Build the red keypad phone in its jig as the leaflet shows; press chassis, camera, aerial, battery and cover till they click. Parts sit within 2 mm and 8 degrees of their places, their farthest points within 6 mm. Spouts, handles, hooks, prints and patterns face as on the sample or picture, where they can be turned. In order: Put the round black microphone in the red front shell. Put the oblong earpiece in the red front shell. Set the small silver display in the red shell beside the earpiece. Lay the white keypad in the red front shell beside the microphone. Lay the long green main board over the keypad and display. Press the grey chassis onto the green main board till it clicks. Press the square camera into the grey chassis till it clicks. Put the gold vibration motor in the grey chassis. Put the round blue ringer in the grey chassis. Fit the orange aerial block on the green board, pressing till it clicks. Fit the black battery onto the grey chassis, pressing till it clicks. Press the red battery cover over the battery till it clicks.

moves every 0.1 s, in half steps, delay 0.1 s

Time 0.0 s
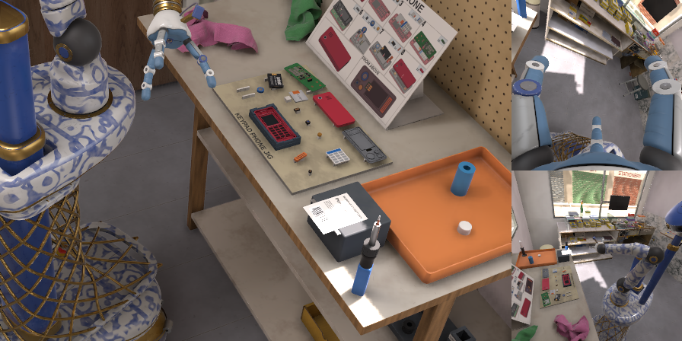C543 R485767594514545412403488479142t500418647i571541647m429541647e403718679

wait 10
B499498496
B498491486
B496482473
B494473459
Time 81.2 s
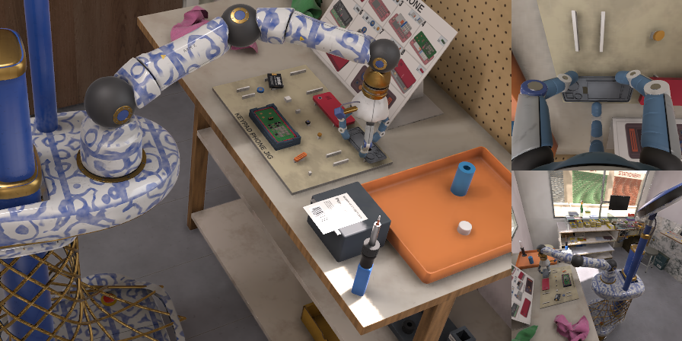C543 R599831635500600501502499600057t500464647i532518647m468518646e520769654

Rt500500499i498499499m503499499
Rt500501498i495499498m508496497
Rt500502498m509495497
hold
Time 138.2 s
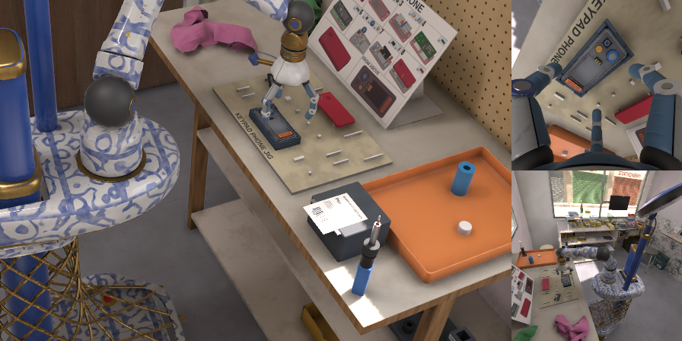C543 R551821653500600496567503574098t500439647i549528647m454527646e473738668

R492500581493450502500t500508500i490494500m510494500
R492500581493452502500t500508500i490494500m510494500
R492502581492450504500t500508500i490494500m510494500
R492502581494450505500t500508500i489494500m510494500
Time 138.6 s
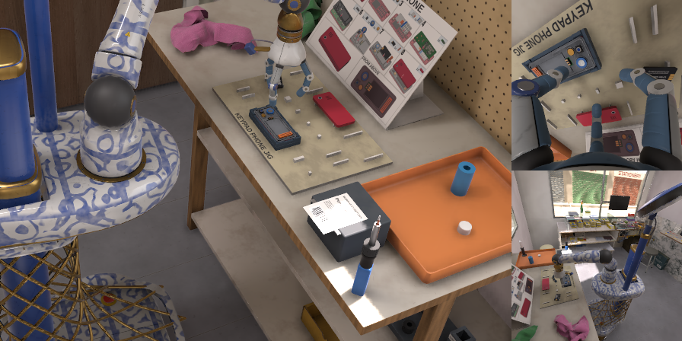C543 R549822670501599490536509593073t500449647i537521647m465520647e470740672

R491502578494452505500t500510500i489494500m510494500
R493504572494456505500t500512500i494497500m504497500
R494506568494458505500t500512500i495497500m504498500
R495508554496466505500t500512500i497498500m502499500
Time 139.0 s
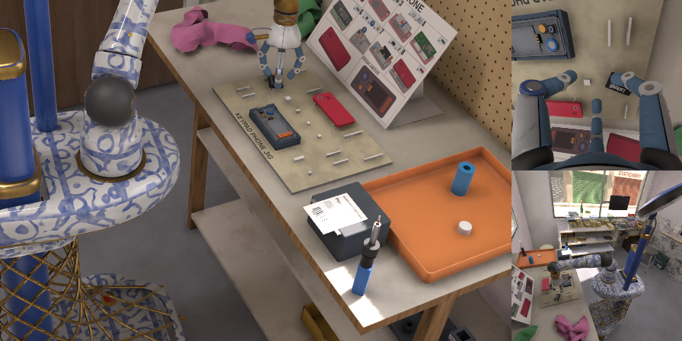C543 R548822685501599485504515599051t500463647i528516647m473515647e470744675

R496510539498474503500t500502499i495497499m504498499
R498510523499486502500t500504498i491495497m508495497
R500510510t500501500i499500500m499500500
R500506503502498501500t500505500i498499499m502499500
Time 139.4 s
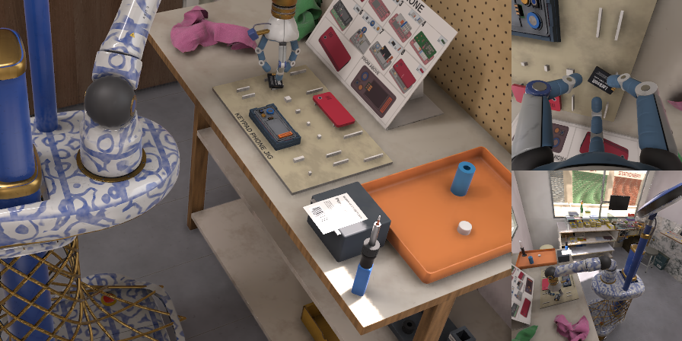C543 R548824691502599483491517598037t500469646i521512645m479512645e470746677

Rt500506499i495497498m505498499
Rt500502501i503501501m498501501
hold
hold
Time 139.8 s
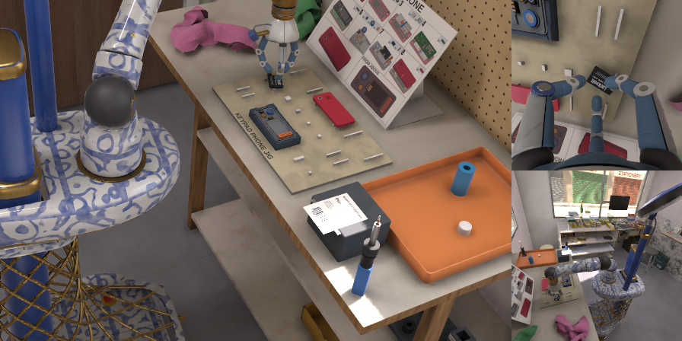C543 R548825691501599484490516598037t500472647i522513646m478513646e471746677

hold
Ri501501500m499501500
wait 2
R501506496
R500512493
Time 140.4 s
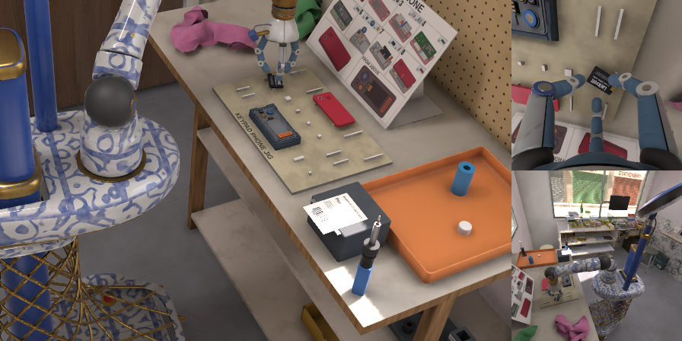C543 R548825691501599484490516598041t500472647i525514647m475514646e471746677

R500518493
R499520494
R500518497
R500514500
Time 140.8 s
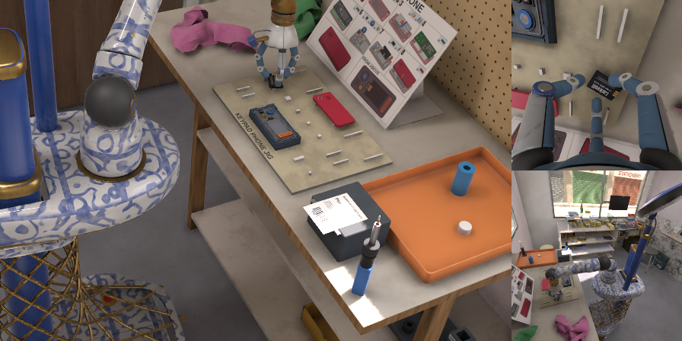C543 R547829690501599484490516598041t500472647i525514647m475514646e471747678

R500508500
hold
hold
hold
Rt500506500i495497500m505497500
